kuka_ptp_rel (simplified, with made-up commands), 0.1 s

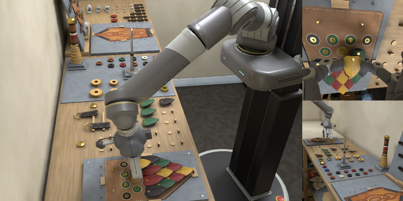R joints -41 61 -32 74 8 77 87, 626 234 56, -18 -9 -98, -22 -97 13, 34, tips 0 -30 158, 30 116 164, 0 27 160, -30 116 164. Torso joints 829. Base. Camera 864 953 861, -30 -75 -59, -93 36 2

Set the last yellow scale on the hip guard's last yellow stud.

PTP_REL {A1 -0.19, A2 0.47, A3 0.15, A4 -0.83, A5 -0.05, A6 0.33, A7 0.48}
GRIP(30.2)
